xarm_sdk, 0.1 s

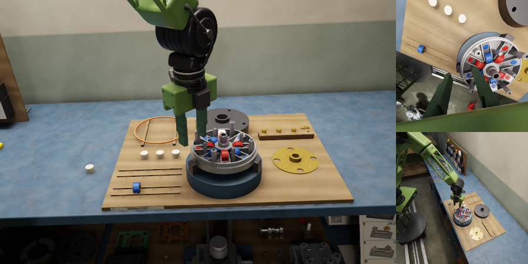R 750 -71 133, 0 0 -100, 96 -28 0, 43. Base. Camera 218 -441 538, 71 48 -51, 54 -84 -4
arm.set_servo_cartesian([749.7, -70.7, 132.8, 180.0, 0.0, 73.5])
arm.set_gripper_position(348)
base.move(0.0, 0.0, 0.0)

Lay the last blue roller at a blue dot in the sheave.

arm.set_servo_cartesian([718.4, -38.7, 118.8, 180.0, 0.0, 89.0])
